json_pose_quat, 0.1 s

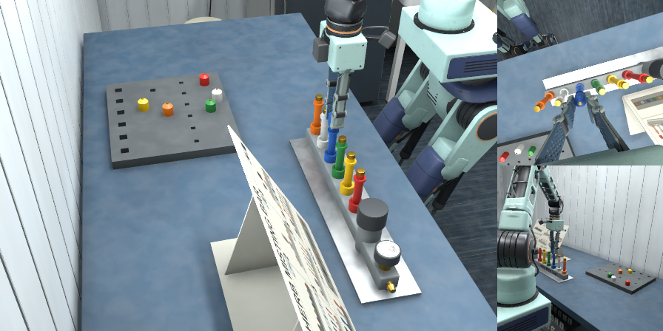R 430 352 156, 0 0 -100, 0 100 0, 24. Base. Camera 794 1314 834, -15 -77 -62, -98 20 -1
{"arm": {"position": [0.430, 0.352, 0.156], "rotation": [0.002, 0.000, 1.000, 0.000], "gripper": 0.024}, "base": [0.000, 0.000, 0.000]}

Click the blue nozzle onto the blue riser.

{"arm": {"position": [0.430, 0.352, 0.145], "gripper": 0.000}}
